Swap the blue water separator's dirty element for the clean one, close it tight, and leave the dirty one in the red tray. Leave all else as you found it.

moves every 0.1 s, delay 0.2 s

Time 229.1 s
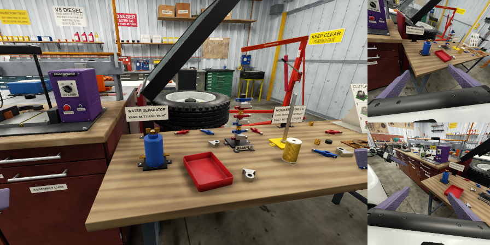C521 R553531286421538547554510583128e627577260 L428548295543544579588460474128e374537173 E484521

hold
R500498500 L500498500
R500493500e500493500 L500493500e500493500
R500487500e499487500 L500486500e500485500
R500481500e500481500 L500481500e500480500
R500476500e502476500 L500477500e499481501
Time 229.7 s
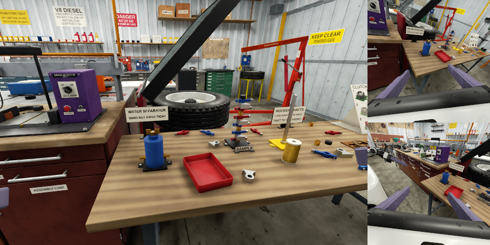C521 R553531286421538547554510583128e627578260 L428548295543544579588460474128e374538173 E484521

R500475500e502474500 L500475500e499480502
R500476500e501476500 L500476500e499479501
R500479500e500479500 L500479500e500478500
R500481500e500481500 L500481500e500479499
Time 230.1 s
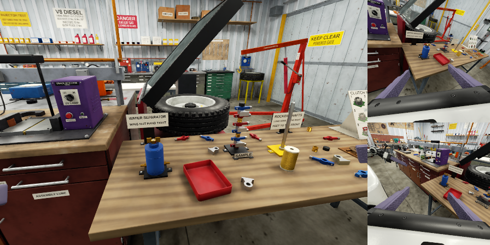C521 R553529286421538547554510583128e628575260 L428547295543544579588460474128e373537174 E484521

R500481500e500481500 L500481500e500481500
R500480500e500480500 L500480500e500481500
R500481500e499481500 L500481500e500480500
R500481500e499481500 L500481500e500479499
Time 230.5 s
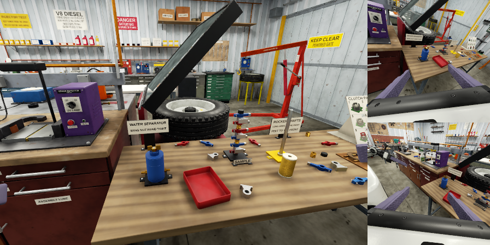C521 R553529286421538547554510583128e628575260 L428546295543544579588460474128e373537174 E484521

R500480500e500480500 L500480500e500479500
R500481500e500481500 L500481500e500480500
R500482500e499482500 L500482500e500481500
R500485500e497486500 L500485500e501479498
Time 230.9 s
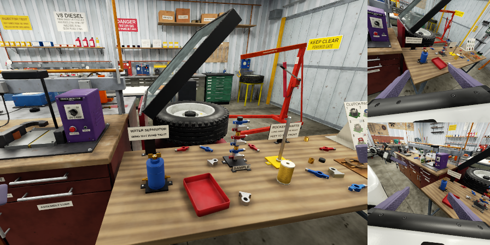C521 R553529286421538547554510583128e628575260 L428547295543544579588460474128e373537174 E484521

R500492500e497493500 L500492500e501485498
R500498500 L500498500
hold
hold
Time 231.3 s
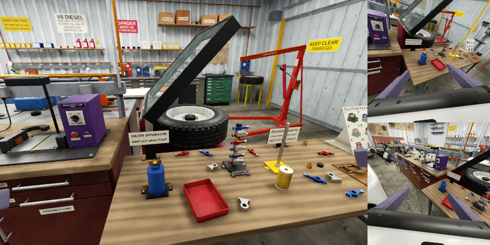C521 R553531286421538547554510583128e627577260 L428549295543544579588460474128e374537173 E484521

hold
hold
B502500497
B508500488
B518500474
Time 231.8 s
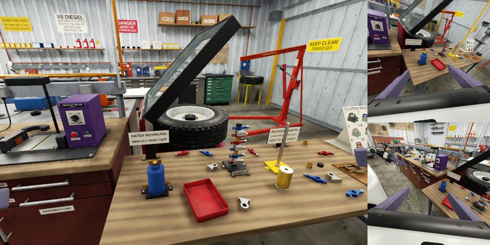C521 R553531286421538547554510583128e627577260 L428548295543544579588460474128e374537174 E484521

B528499459
R500500502 L500501503 B536498447
R501500501 B541498438
L501500501 B545497432
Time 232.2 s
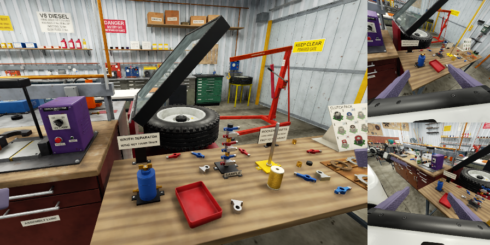C521 R553531286421538548555509583128e628577260 L428548295543543579588460474128e372537179 E484521

B547497430
B546497431
B543497435
B539497442
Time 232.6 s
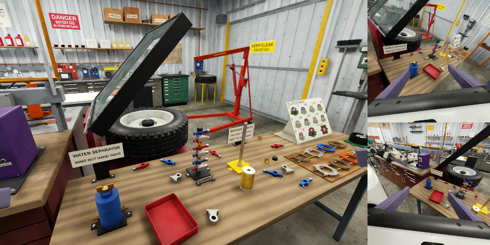C521 R553531286421538547555510583128e628577259 L428548295543544579588460474128e372537179 E484521

B532498451
B524499463
B514500478
L499499498
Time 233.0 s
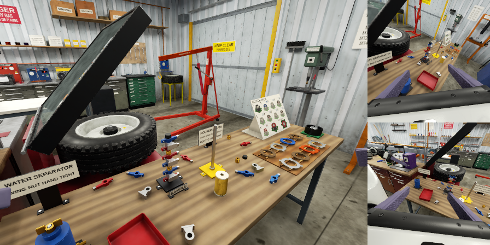C521 R553531286421538547554510583128e628577260 L428548295543544579588460474128e373537176 E484521

R499500499
hold
L500500500
R500500501
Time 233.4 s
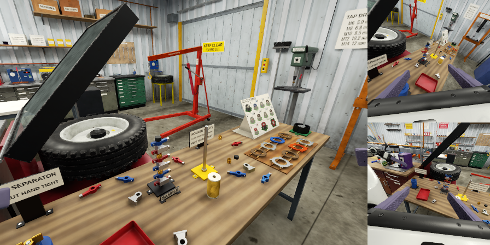C521 R553531286421538547554509583128e627577261 L428548295543544579588460474128e374537173 E484521

hold
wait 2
E503502
E522514
E552533
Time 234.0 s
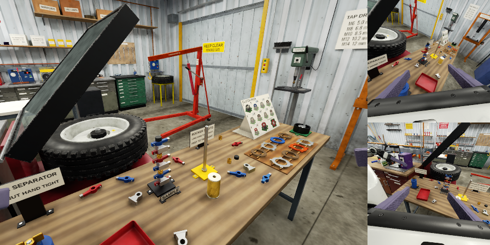C521 R553531286421538548555510583128e627577260 L428548295543544579588460474128e374537173 E484521

E582553
E599563
E595561
E571546
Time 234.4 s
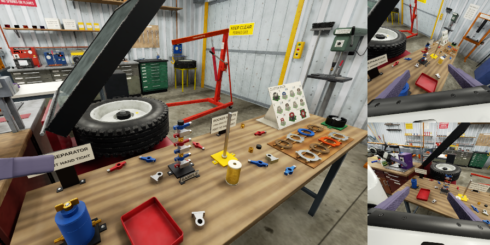C530 R566527273434538565572510568128e632573230 L446545311560544567580460454128e365533205 E498530

hold
hold
hold
hold
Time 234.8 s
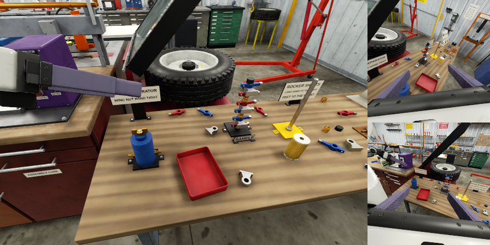C541 R576523254456538581589510544128e627569193 L473540325577544546562460433128e364529248 E515541

hold
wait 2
R498499502 L500501501500501501460
R496496505500499499500 L500503502500502503460
R490491512499497498500 L500507504499504506460
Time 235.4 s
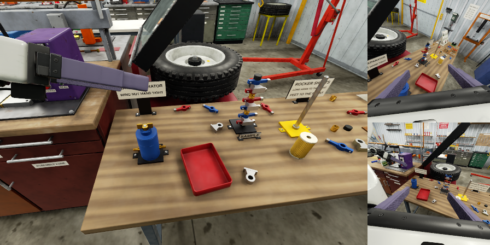C541 R576523253457538582590510543128e627569193 L474540325578544545562460432128e364529250 E515541

R484486520498496498500 L499512507499507510500
R477483528498494497500 L499515510499509513460
R472482534498493496500 L499517511499510514463
R469486539497492496500 L499518511499510515500
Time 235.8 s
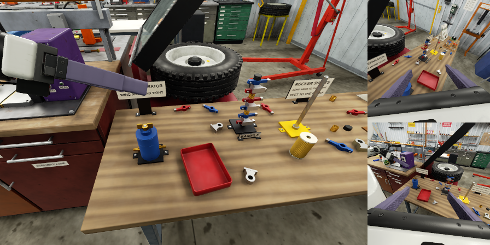C541 R571518260454542578588508548128e631555191 L474544328575553539560467428090e367534261 E515541

R467491540498492496500 L498518511499510516500
R467500540498492496500 L498517511499511516500
R468508540498492497500 L497517511499511515500
R469517538498492497500 L497517511499510515500
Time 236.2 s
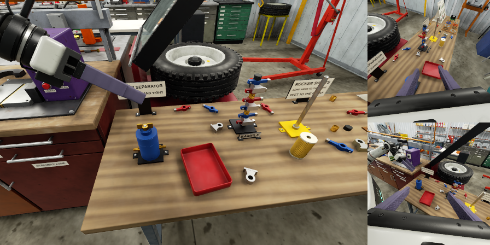C541 R555514279447550569581504559128e633526191 L473553333565572524553480417064e375541280 E515541

R471525535498492496500e493462525 L497517512499510516500
R474532532499492496500 L497517512499510516500
R476537529499492496500 L497516511499510515500
R479541525498493496500 L497515511499511515500
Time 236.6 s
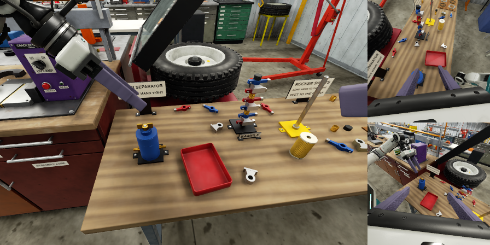C541 R543522294443556561574502567128e629508202 L472560338551585514544489411064e386543294 E515541

R481544523497493496500 L496515512499511516500
R482546521497492496500 L496516512499510516500e523490518
R483547520498492496500 L497516512499510515500e519484514
R484547519498492496500 L496516511500511515500
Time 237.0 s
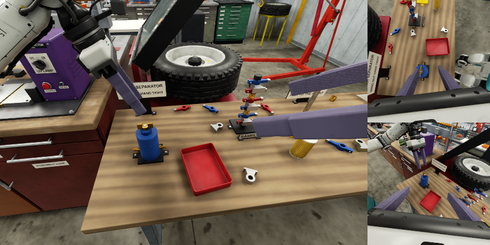C541 R534541305441562551566501575128e625499218 L470566343531595505530495405064e397540304 E515541

R485546518498492496500 L496516510500511515500
R487539516498494497500e491507538 L496519510499509514500e516481508
R489530513498495498500 L496523510499508512500e511480505
R494518507 L497531508500505507500e505494502
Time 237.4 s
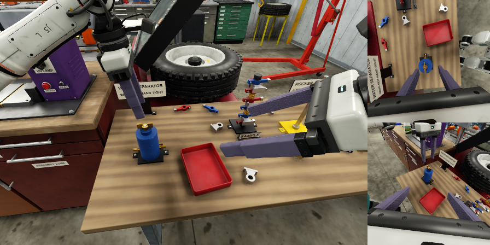C541 R527562313439568541556500583128e620500236 L469574348509600500514499401064e406534309 E515541

R497509503500499499500 L500540506
R499503501 L499535503501500500500
L500525501
R500500500 L500515500
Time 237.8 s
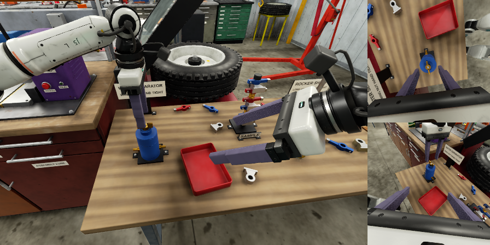C541 R524569316439570538553500585128e618501241 L468589351500600499508499400064e407535309 E515541

L500507499
L500503500
hold
hold
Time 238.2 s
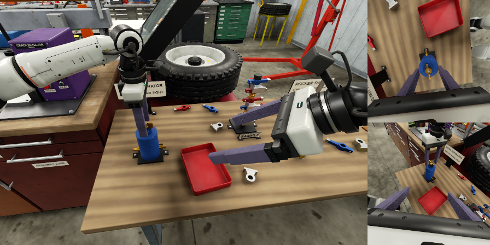C541 R524569316439569538553500585128e618501241 L468594351500600500508500400064e406537309 E515541

hold
L501499500500500500460
L501499501500500500460
L501499501500500500460
L501500500500500500460
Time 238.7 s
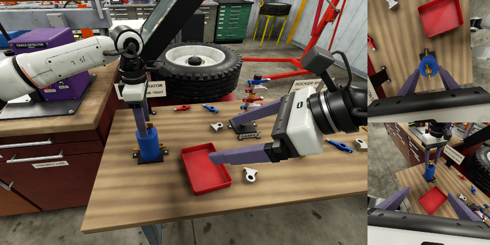C541 R524569316439569538553500585128e618501241 L468594351500600500508500400058e406537309 E515541

L500500500500500500463
L500500500500498500500
L500500500500488500500
L500500500500476500500
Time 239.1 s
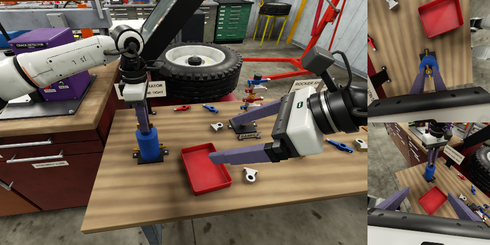C541 R524569316439569538553500585128e618501241 L468594351500600500512500401020e407537309 E515541

L500500500500463500500
L500500500500453500500
L500500500500450500500
L500500500500449500500
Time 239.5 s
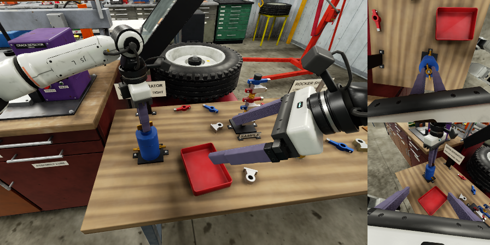C541 R524569316439569538553500585128e618501241 L468594351500600500559500419020e407538309 E515541

L500500500500449500500
L500500500500451500500
L500500500500459500500e500496501
L500500500500469500500
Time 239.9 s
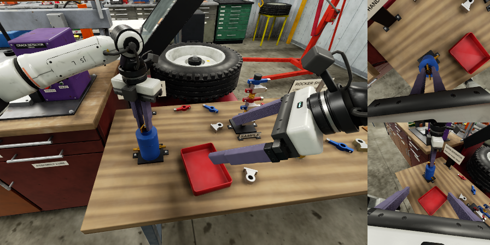C541 R524569316439569538553500585128e618501241 L468594351500600500599500490020e407538309 E515541

L501500500500483500500
hold
hold
L501499500500500500540
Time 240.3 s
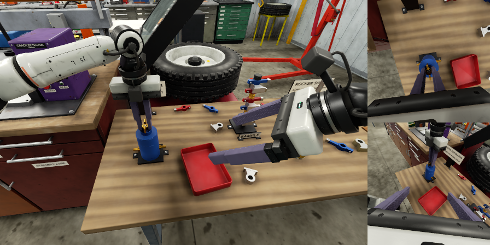C541 R524569316439569538553500585128e618501241 L468594351500600500599500512020e406537309 E515541

L501498500500500500540
L501497500500500500540
L500497500500500500540
L499500500500500500519
hold
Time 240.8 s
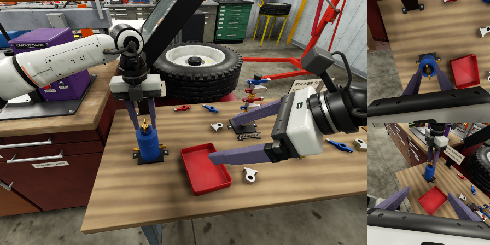C541 R524569316439569538553500585128e618501241 L468594351500600500599500512064e406537309 E515541

hold
hold
L485500513500497500500
L469500522500493500500
L464500510500492500500
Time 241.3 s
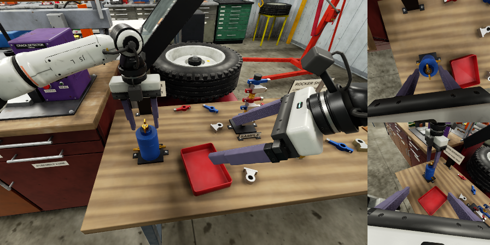C541 R524569316439569538553500585128e618501241 L467594352500600500599500512064e406537309 E515541

R500500500 L468499490500492500500
L481499470500492501500
L498500459500492501500
L517500464499492500500
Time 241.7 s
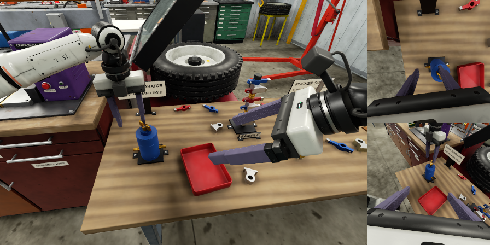C541 R524569316439569538553500585128e618501241 L453593351500600500597499526065e396537303 E515541

L531500478499492500500
L533500501499492500500
L525500520499492500500
L506500532500492499500
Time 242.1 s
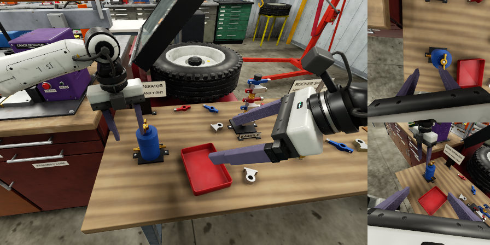C541 R524569316439569538553500585128e618501241 L462593341500600501593500537064e399538305 E515541

L486499534500492499500
L472499520501492500500
L467500500501492500500
L477500478500492500500
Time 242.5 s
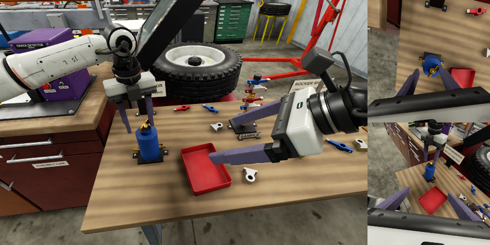C541 R524569316439569538553500585128e618501241 L461593353501600499588500548065e402538307 E515541

L492500464500492501500
L514500463500492501500e493497496
L530499472499492500500
L535499493499493500500
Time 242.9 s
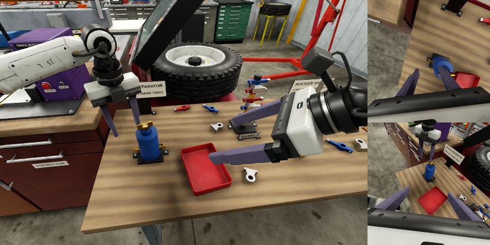C541 R524569316439570538553500585128e618501241 L456593341500600501580499561064e394538301 E515541

L531500514500493500500
L513500528500492499500
L493500534500492499500
L475499524500492499500
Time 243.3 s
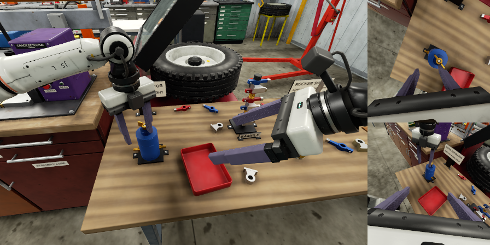C541 R524569316439569538553500585128e618501241 L468593343500600500573500568064e403537308 E515541

L466499508500492500500
L472500487500492500500
L486500470501492500500
L508500464500492501500
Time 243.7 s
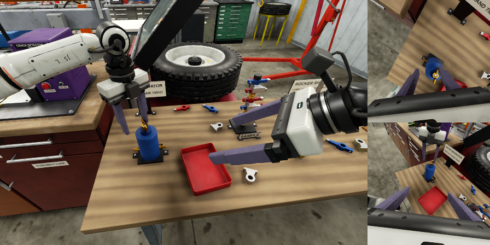C541 R524569316439569538553500585128e618501241 L457593350501600500564500577065e397537303 E515541

L528500469499492501500
L538500488499492500500
L537500507499493500500e529497519
L520499524500493500500e524496515
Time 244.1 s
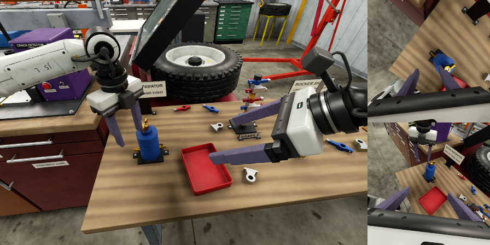C541 R524569316439569538553500585128e618501241 L465593337500600500552500586064e398538305 E515541

L501499532500492499500e512498507
L480500527500492499500e495500498
L467500514501492500500e481500489
L467500494501492500500e473500484
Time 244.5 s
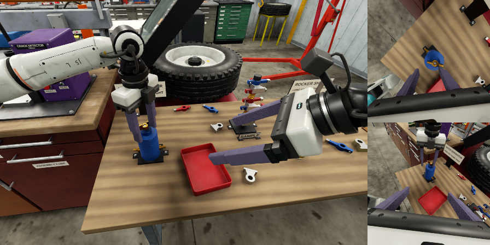C541 R524569316439569538553500585128e618501241 L469593347500600499543501590064e404537308 E515541

L478499476500492500500
L501499468500492500500
L522500469500492501500
L537500484499492501500
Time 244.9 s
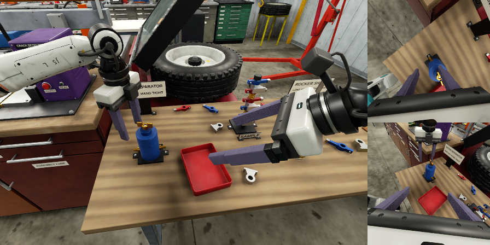C541 R524569316439569538553500585128e618501241 L458593342500600500531500595065e395537302 E515541

L541500502499492500500
L529500520500493499500
L510499531500493499500
L487499528500492499500
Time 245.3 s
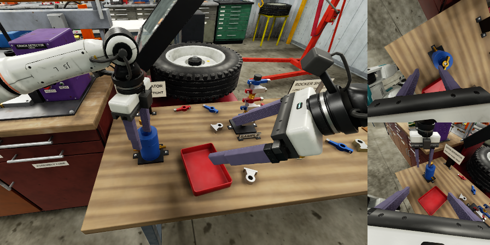C541 R524569316439569538553500585128e618501241 L472593338500600500519500598064e406537309 E515541

L470500517500492500500
L465500498501492500500
L473500486501493500500
L500501501500496500500
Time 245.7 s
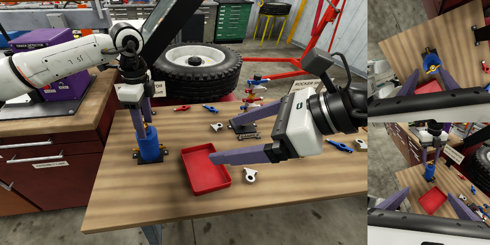C541 R524569316439569538553500585128e618501241 L463592347500600500505500600064e401537306 E515541

L525503522
L523503520
L508501507
hold
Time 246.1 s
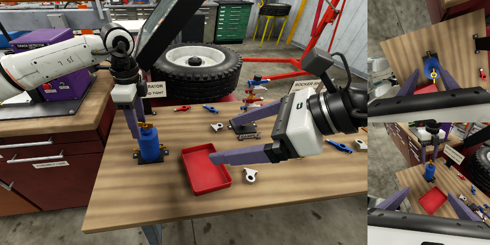C541 R524569316439569538553500585128e618501241 L467593351500600499501501600064e406538309 E515541

hold
L500501501501499500460
L500502501501499500460
L500502500500500500460
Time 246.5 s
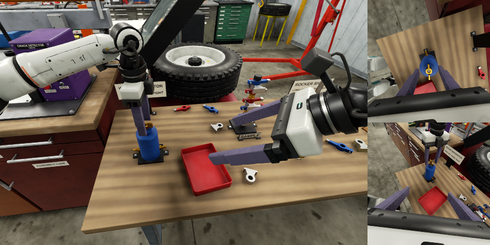C541 R524569316439569538553500585128e618501241 L468593351500600500501500600064e406538309 E515541

hold
L500500500500500500460
L500500500500500500463
hold
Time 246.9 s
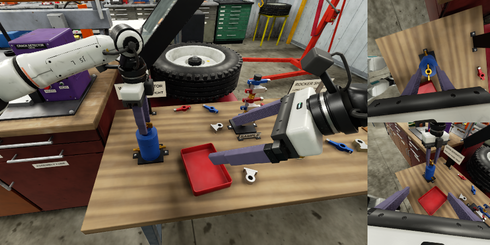C541 R524569316439569538553500585128e618501241 L468594351500600500501500600027e406538309 E515541

hold
L500499500
L500498500
L500497500
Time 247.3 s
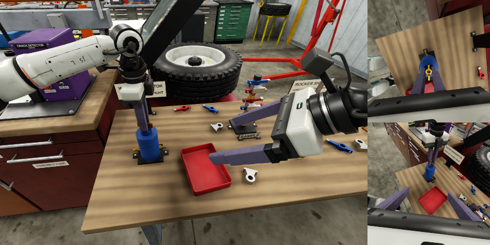C541 R524569316439569538553500585128e618501241 L468594351500600500501500600020e406538309 E515541

L500497500
hold
hold
hold
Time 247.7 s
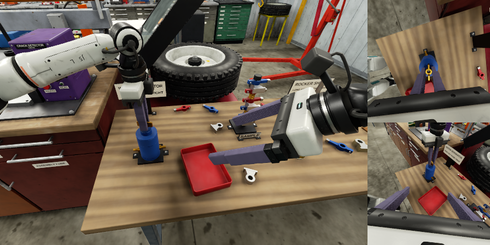C541 R524569316439569538553500585128e618501241 L468593351500600501501499600020e406537309 E515541

R502500499 L500498500
R504500497501500501500 L500494500
R511501492502502503500 L499484500e502490501
R518502487503503504500 L497476501501501500500e499486499
R526502480505503506500 L490478503504503497500
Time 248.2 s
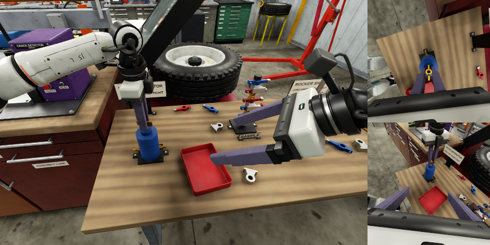C541 R527570314438568540554500584128e621503238 L468590351500600500501500600020e407536309 E515541

R532502476506504508500 L482485505508506494500
R534503474506505508500 L478492507511508492500
R535503473506505508500 L477497507512509491500
R535503473506505508500 L477498507511509491500
